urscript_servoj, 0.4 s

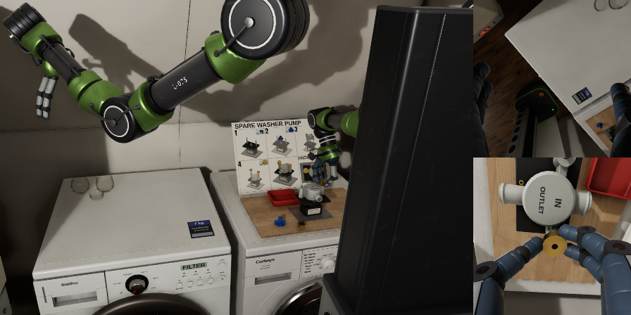R joints -8 42 35 -8 -112 -14, 630 -150 135, 6 3 -100, 93 36 7, 17, tips 0 -17 144, 12 16 146, -12 18 146. L joints 54 49 77 49 -112 114, 517 680 467, 10 2 -99, 81 -58 7, 126, tips 0 75 145, 12 -74 147, -12 -74 147. Torso joints 837. Base. Camera -576 375 772, 91 -15 -40, -15 -99 3
servoj([-0.1439, 0.7340, 0.6167, -0.1363, -1.9631, -0.2393]) # right
rq_move(220) # right
set_thumb([0.000, -0.017, 0.144]) # right
set_index([0.012, 0.016, 0.146]) # right
set_middle([-0.012, 0.018, 0.146]) # right
servoj([0.9509, 0.8594, 1.3511, 0.8527, -1.9586, 1.9917]) # left
rq_move(0) # left
set_thumb([0.000, 0.075, 0.145]) # left
set_index([0.012, -0.074, 0.147]) # left
set_middle([-0.012, -0.074, 0.147]) # left
set_torso([0.837])
set_base([0.000, 0.000, 0.0000])

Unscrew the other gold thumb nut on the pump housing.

servoj([-0.2144, 0.5598, 0.9237, -0.5982, -1.7149, -1.2146]) # right
rq_move(250) # right
set_thumb([0.000, -0.008, 0.141]) # right
set_index([0.012, 0.007, 0.143]) # right
set_middle([-0.012, 0.010, 0.143]) # right
servoj([0.9506, 0.8592, 1.3525, 0.8530, -1.9592, 1.9928]) # left
set_base([0.000, 0.000, 0.0004])
